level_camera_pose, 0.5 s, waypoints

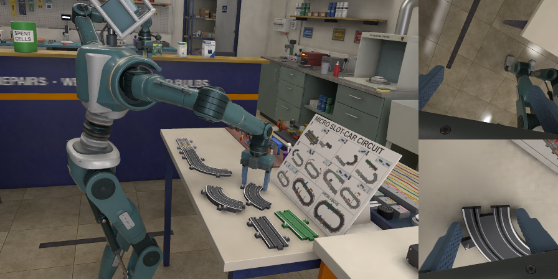R 201 570 1191, -1 100 0, 87 0 -49, 71. L -318 262 1908, 0 100 0, 51 0 -86, 110. Base. Camera 581, 2 33 95, 100 -6 0
R550643548499600500587500451071 L420565727500600500551500414110 B500500500

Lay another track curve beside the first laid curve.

R550643548500600500587500451047
